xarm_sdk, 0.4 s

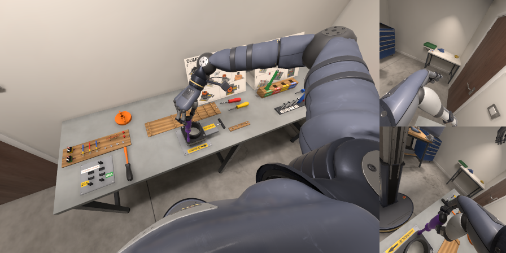R 439 -148 1129, -9 6 -99, -36 93 9, 21, tips 15 29 124, 24 65 125, 7 63 126, -11 43 56, -22 42 51. L 398 405 1463, 74 40 -54, 48 -88 0, 96, tips 15 12 123, 21 -106 124, 4 -106 125, -13 -107 122, -28 -104 102. Base. Head -22 57. Camera 114 -25 1614, 50 -21 -84, -38 -93 0
right.set_servo_cartesian([438.8, -148.4, 1128.7, 174.9, -3.3, -158.5])
right.set_gripper_position(182)
right.move_thumb(14.8, 28.6, 123.9)
right.move_index(24.0, 65.1, 125.3)
right.move_middle(6.6, 63.2, 125.5)
right.move_ring(-10.5, 42.7, 56.4)
right.move_little(-22.2, 41.6, 51.1)
left.set_servo_cartesian([397.8, 405.2, 1463.0, 179.9, -57.3, 28.7])
left.set_gripper_position(850)
left.move_thumb(15.1, 12.0, 123.1)
left.move_index(21.1, -105.7, 124.2)
left.move_middle(4.0, -106.2, 125.3)
left.move_ring(-12.5, -106.9, 121.5)
left.move_little(-28.1, -104.4, 102.2)
base.move(0.0, 0.0, 0.0)
head.move(-22.3, 57.3)

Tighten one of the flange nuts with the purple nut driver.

right.set_servo_cartesian([438.5, -151.0, 1124.5, 175.3, -3.8, -164.1])
right.set_gripper_position(50)
right.move_thumb(18.7, 52.4, 116.0)
right.move_index(21.1, 48.0, 119.3)
right.move_middle(6.6, 56.4, 122.9)
right.move_ring(-10.2, 42.6, 56.7)
right.move_little(-21.8, 41.6, 51.0)
left.set_servo_cartesian([398.2, 404.0, 1463.0, 180.1, -57.3, 28.6])
head.move(-22.2, 57.2)
